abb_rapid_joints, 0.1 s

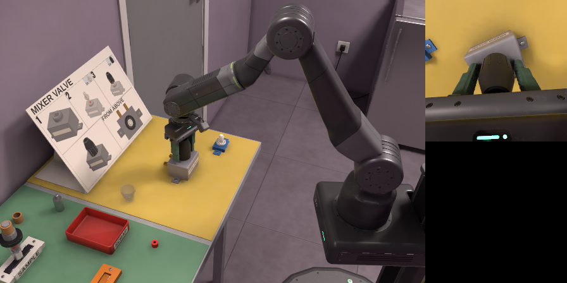R joints 11 45 78 0 57 27, 584 -172 74, 0 0 -100, 62 78 0, 57. Torso joints 481. Camera 495 892 965, 0 -78 -62, -100 -2 2
MoveAbsJ [11.5,45.2,77.7,0.2,56.8,27.0], vmax, fine, tool0;
g_MoveTo 57.3;
Set_torso [481.3];

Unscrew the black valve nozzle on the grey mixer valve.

MoveAbsJ [11.4,45.3,77.7,0.1,56.8,53.7], vmax, fine, tool0;
